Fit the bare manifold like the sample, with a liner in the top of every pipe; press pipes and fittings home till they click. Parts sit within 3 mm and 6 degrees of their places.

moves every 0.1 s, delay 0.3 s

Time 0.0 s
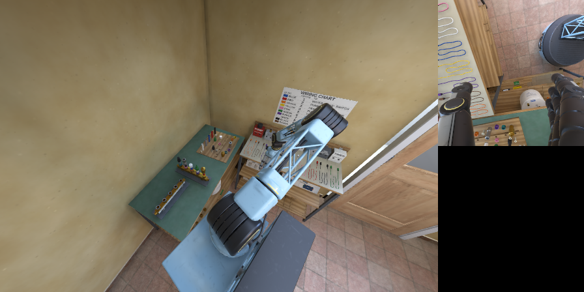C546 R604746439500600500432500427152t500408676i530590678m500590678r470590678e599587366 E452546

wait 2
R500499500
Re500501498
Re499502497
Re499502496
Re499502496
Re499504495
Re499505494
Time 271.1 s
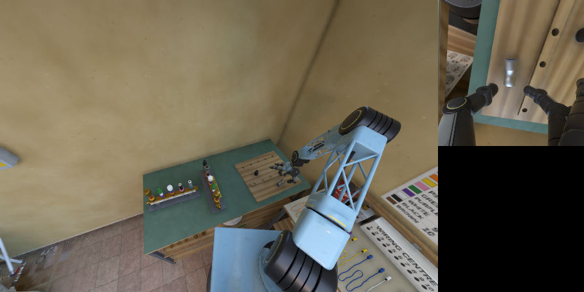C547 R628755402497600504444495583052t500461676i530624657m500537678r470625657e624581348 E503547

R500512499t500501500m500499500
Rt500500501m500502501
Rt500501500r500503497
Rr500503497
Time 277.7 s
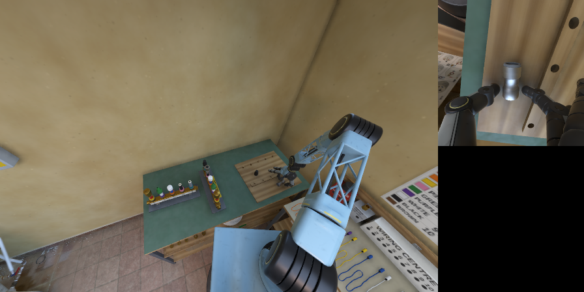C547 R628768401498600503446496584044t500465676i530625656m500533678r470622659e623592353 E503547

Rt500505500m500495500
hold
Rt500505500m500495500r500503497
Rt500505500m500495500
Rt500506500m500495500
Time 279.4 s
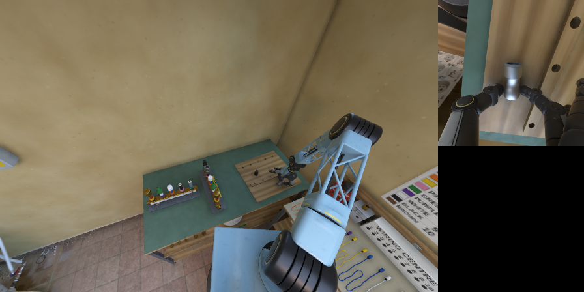C547 R629767401498600503446496584030t500474676i530624657m500527678r470620661e623591353 E503547

Ri500492506r500502499
Ri500492505r500503498
Ri500493504
R499500500
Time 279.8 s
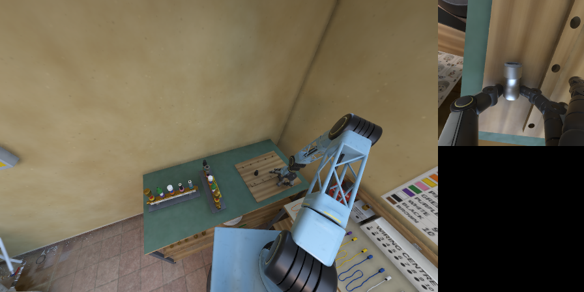C547 R628768401498600503446496584029t500474676i530615665m500526678r470611668e623592353 E503547

R498498500i500497502
R498495500
R498492499
R497490497
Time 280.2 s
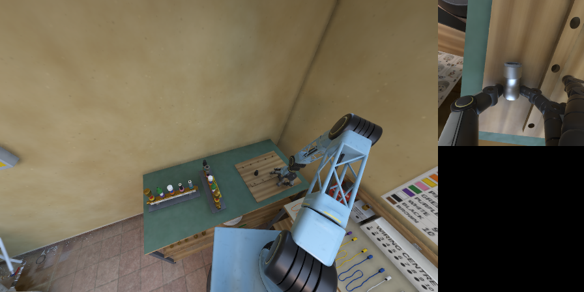C547 R628768401498600503446496584029t500474676i530607670m500526678r470614666e623592353 E503547

R494488496
R492487495
R491486494
R488488492
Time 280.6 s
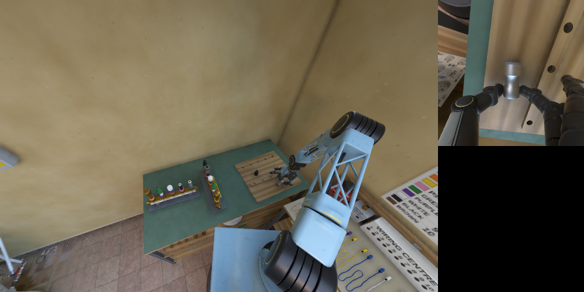C547 R627764400498600504446496584028t500474676i530605671m500526678r470614666e623589352 E503547

R487490492
R485492491
R485494491
R486496491
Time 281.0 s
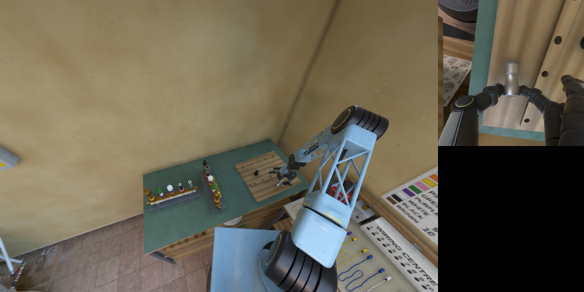C547 R623759398498600504446496584028t500474676i530605671m500526678r470614666e620582352 E503547

R487499491
R489500493
R491501494
R494501497
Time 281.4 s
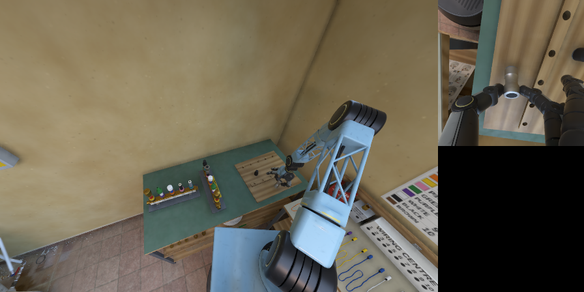C547 R617757394498600504446496584028t500474676i530605671m500526678r470614666e615578353 E503547

hold
hold
hold
hold
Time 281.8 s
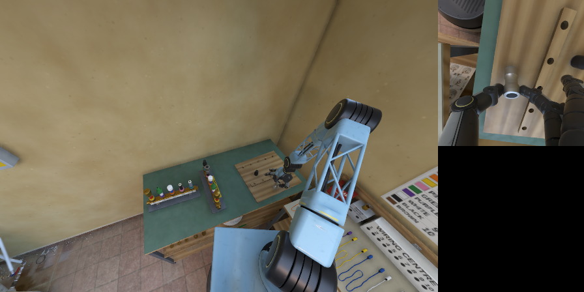C547 R613757392498600504446496584028t500474676i530605671m500526678r470614666e612577354 E503547

hold
R500500499m500495499
R499500499i500502499r500501499
R496500497t500503499i500503498m500496499
R494500496i500503498r500502498
R492500495i500503498
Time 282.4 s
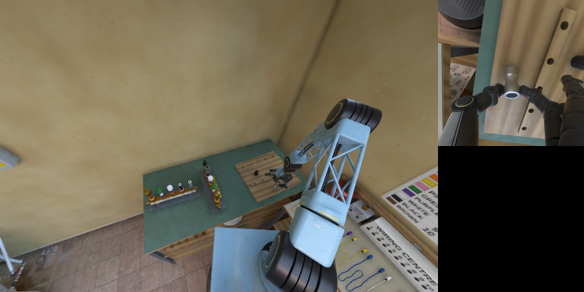C547 R613757392498600504446496584028t500474676i530605671m500526678r470614666e612577354 E503547

R492500495i500503498r500505496
R491500494i500503498
R491501494
R493501495
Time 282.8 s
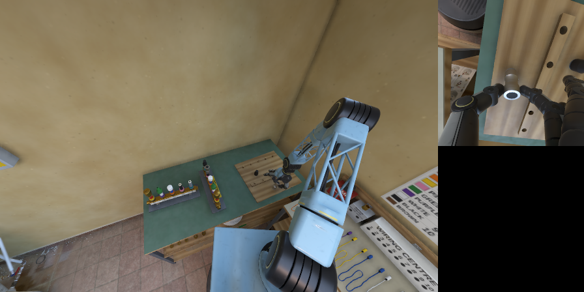C547 R611757390498600504446496584028t500475676i530608669m500526678r470611668e610576355 E503547

R495501496i500502499r500505496
R497501498
hold
hold
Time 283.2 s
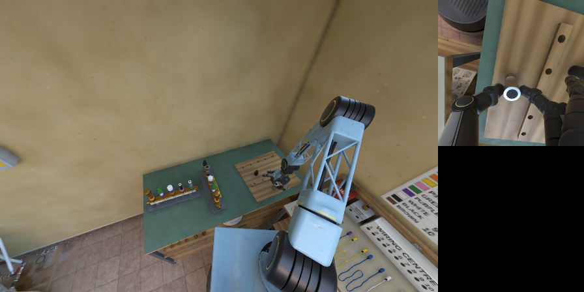C547 R608757388498600504446496584029t500475676i530611667m500526678r470613667e607575357 E503547

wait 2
Rt500501500m500498500r500502498
Rt500500501m500499500r500501500
Rt500499500m500501500r500501500
hold
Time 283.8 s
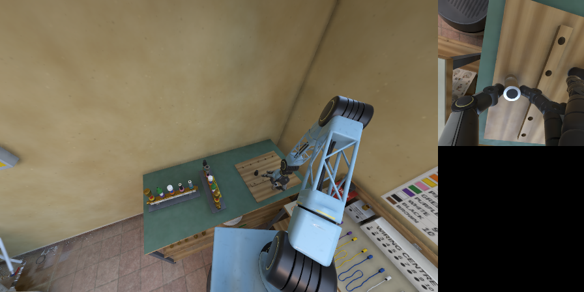C547 R607758388498600504446496584029t500475676i530613666m500526678r470614666e606575357 E503547

Rt500499500m500501500
Rt500498500m500502500
Rt500495500m500505500
Rm500504500
Rt500495500i500505496m500502500r500505496
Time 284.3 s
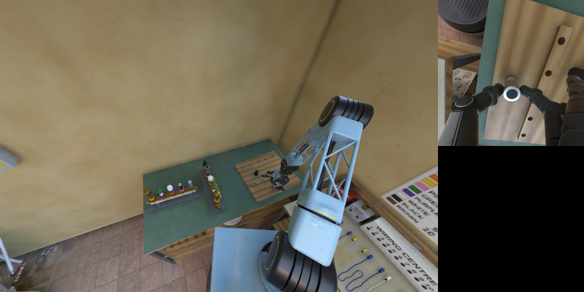C547 R607758388498600504446496584031t500473676i530613666m500528678r470613667e606575357 E503547

Ri500508494r500507494
Ri500509493r500510492
Ri500507494r500509492
R500501500i500505496r500509492
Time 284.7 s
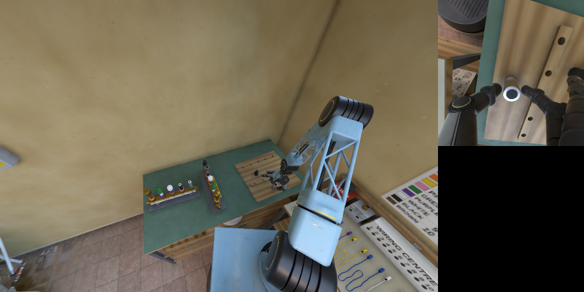C547 R607758388498600504446496584040t500468676i530615665m500532678r470614666e606575357 E503547

R500502500r500505496
R500505500r500505496
R500509501r500504496
R500511501r500502498
